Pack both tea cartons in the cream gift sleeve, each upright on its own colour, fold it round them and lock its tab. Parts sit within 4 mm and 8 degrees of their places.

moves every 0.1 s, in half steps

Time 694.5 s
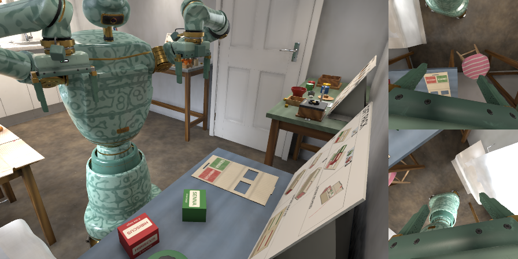C527 R425558388501600500422500438110e354522387 L503557451501600500579500561110e531515517

hold
hold
B502500502
B505500505
R500500500 L500500500 B507501507
B509501508
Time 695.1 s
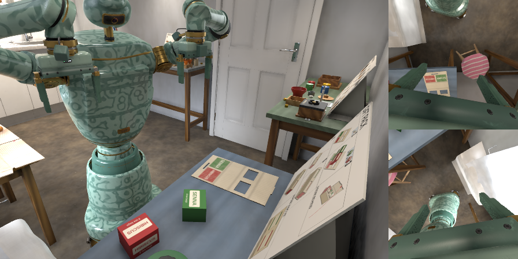C527 R428558386501600500422501437110e357522385 L505557451501600500578500562110e533515517

B511501510
B513502512
B515502514
B517502516
B518502517
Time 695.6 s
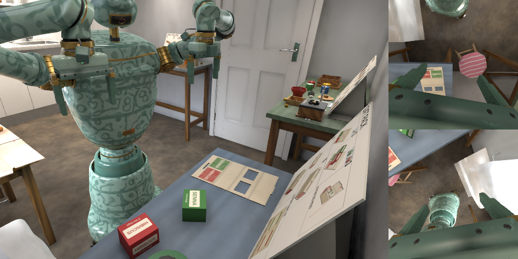C527 R440558383501600500426500433110e369522377 L514557451501600500575500566110e538515518

B519502518
B521502519
B521502520
B522502520
R499498503 B523503521
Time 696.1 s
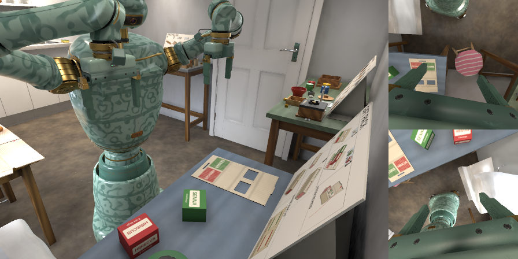C527 R458558378501600500431500428110e388522367 L526557452501600500570500572110e546515520

B522503521
B522503521
B522503521
B522502520
B521502520
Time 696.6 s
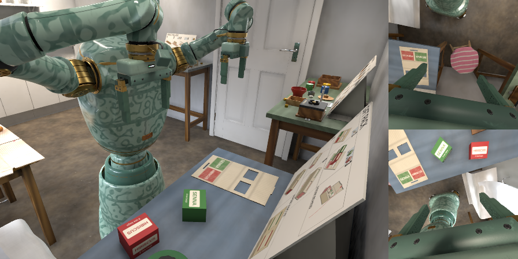C527 R478558375501600500437500423110e409522359 L540557454501600500564500577110e554515524

B520502519
B519502517
B518502516
B517502515
B514502513
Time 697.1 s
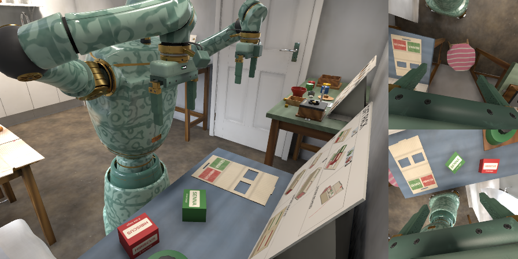C527 R495559373500600500442500419110e427522352 L552557456501600500559500581110e561515527

B512501512
B511501510
B509501508
B506501506
B503500504
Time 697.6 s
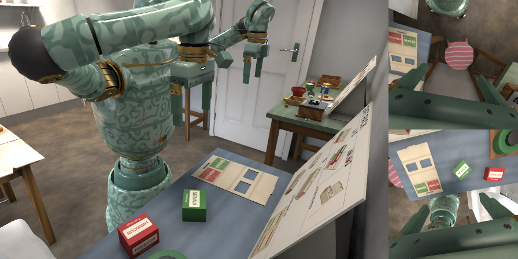C527 R504559373500600500445500416110e437522350 L558557458500600500556500583110e564515529

hold
L498498501
hold
hold
hold
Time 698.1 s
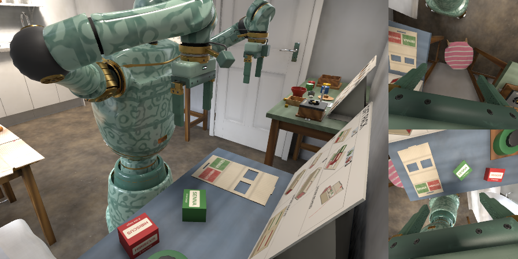C527 R504558373501600500445500416110e437522349 L558557458501600500555500583110e564515529

hold
R498512496500508500474
R500528489500518500500
R501550480500534500500
R499570472500548500500
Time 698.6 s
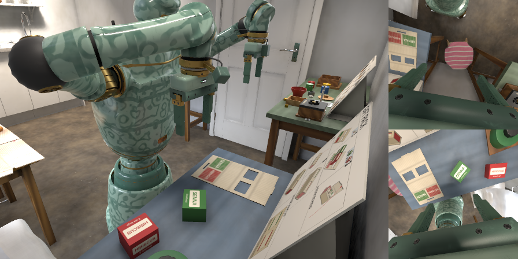C527 R504567369500600500430500429084e437526348 L558557458501600500555500583110e564515529

R500582468500554500500
R501588465498558501500
R501590465498560501500
R499588466499560498500
R500584468499558498500
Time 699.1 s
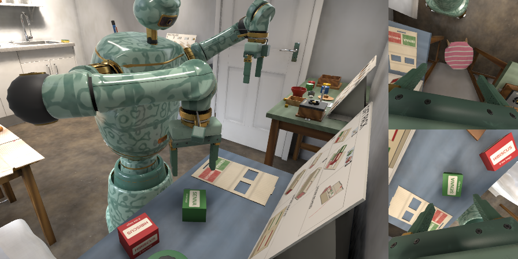C527 R504592360500600500403500477084e434540344 L558557458501600500555500583110e564515529

R500574470499550498500
R500556478500538500500
R499536487500524500500
R500516494499512498500
hold
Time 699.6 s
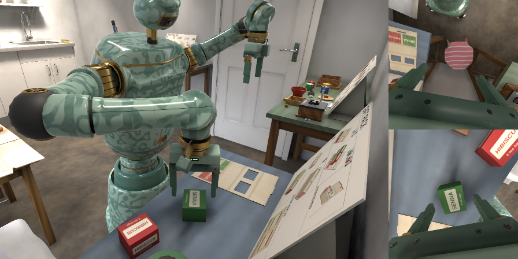C527 R505603355500600500400500504084e433547343 L558557458501600500555500583110e564515529

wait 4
R498498501
hold
hold
R502508504
R503520507
R501536508
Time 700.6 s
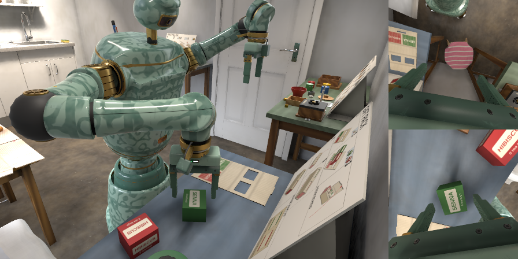C527 R505605356500600500400500503084e434548343 L558557458501600500556500583110e564515529

R500544506
R500538504
R501526502
hold
R498502501
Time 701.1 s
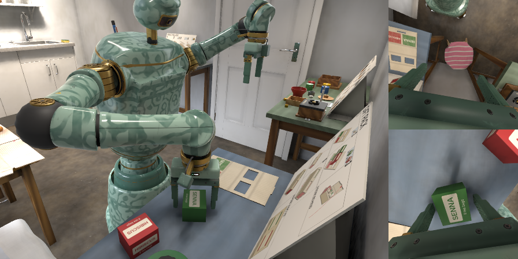C527 R505614356500600500400500503084e435552343 L558557458501600500556500583110e564515529

hold
hold
R500498500500500500470 L498500501500500500460
L498500501500500500460
L500498500500500500460
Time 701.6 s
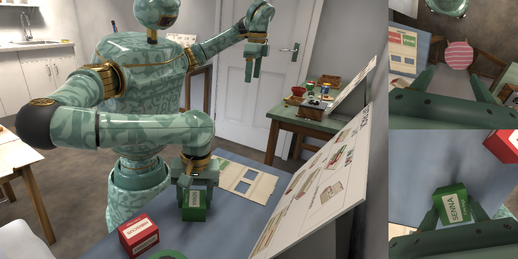C527 R505614356500600500400500503057e434552343 L558557458501600500556500583070e564515529

L500498500500500500460
L498498501500500500460
R499498503500500500497 L499500503500500500470
R499498503500500500497
R500500500500500500497
